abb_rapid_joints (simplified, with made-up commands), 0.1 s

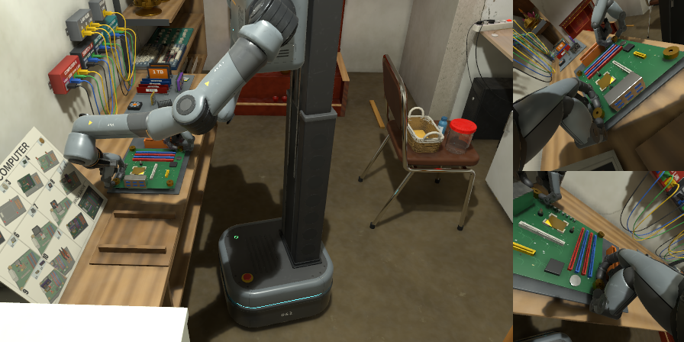R joints -3 19 -68 104 -32 -93 101, 340 -37 30, 0 0 -100, 85 -53 0, 9, tips 18 28 107, 25 63 109, 6 44 67, -13 42 59. L joints 44 26 -48 57 89 -74 -90, 559 103 31, 0 0 -100, 37 93 0, 9, tips 18 -28 107, 25 -64 109, 6 -44 70, -13 -40 63. Torso joints 762. Base. Camera 366 1248 872, -18 -78 -60, -97 23 0
T_ROB_R: MoveAbsJ [-2.5,19.1,-68.0,104.4,-31.6,-92.8,100.6], v10, fine, tool0;
T_ROB_R: g_MoveTo 8.9;
T_ROB_R: Set_thumb [17.5,28.3,107.2];
T_ROB_R: Set_index [25.4,63.1,109.0];
T_ROB_R: Set_middle [5.6,44.3,66.7];
T_ROB_R: Set_ring [-13.4,41.6,59.4];
T_ROB_L: MoveAbsJ [44.4,25.7,-48.5,57.5,89.4,-74.5,-90.1], v10, fine, tool0;
T_ROB_L: g_MoveTo 8.8;
T_ROB_L: Set_thumb [17.5,-28.3,107.0];
T_ROB_L: Set_index [25.5,-63.6,109.3];
T_ROB_L: Set_middle [5.6,-43.8,70.0];
T_ROB_L: Set_ring [-13.2,-40.2,62.5];
Set_torso [762.5];
Set_base [0.0,0.0,0.0];

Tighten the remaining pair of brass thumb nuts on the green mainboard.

T_ROB_R: MoveAbsJ [0.0,26.9,-70.8,109.0,-28.7,-84.0,92.6], v400, fine, tool0;
T_ROB_R: g_MoveTo 12.5;
T_ROB_R: Set_thumb [17.5,25.3,107.2];
T_ROB_R: Set_index [25.4,66.1,109.0];
T_ROB_R: Set_middle [5.6,44.3,66.9];
T_ROB_R: Set_ring [-13.4,41.6,59.5];
T_ROB_L: MoveAbsJ [38.4,30.5,-47.2,68.6,84.9,-65.1,-73.1], v500, fine, tool0;
T_ROB_L: g_MoveTo 13.2;
T_ROB_L: Set_thumb [17.5,-24.3,107.0];
T_ROB_L: Set_index [25.5,-65.5,108.3];
T_ROB_L: Set_middle [5.6,-43.8,70.5];
T_ROB_L: Set_ring [-13.3,-40.0,63.1];
